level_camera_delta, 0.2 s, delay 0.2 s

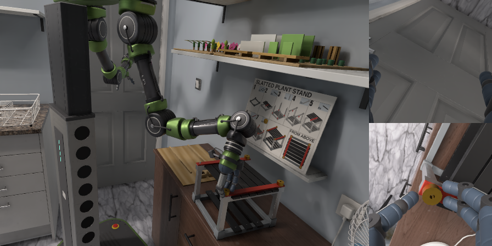R 182 462 688, 5 100 7, 61 -8 79, 31, tips 0 -24 145, 12 24 146, -12 23 146. L -469 360 1946, 1 88 48, -74 33 -59, 126, tips 0 75 145, 12 -74 147, -12 -74 147. Base. Camera 1471, 3 32 95, 100 -8 0

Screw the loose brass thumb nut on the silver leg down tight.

R503500500500426500501t500500500i500500500m500500500 L500500500 B500500500
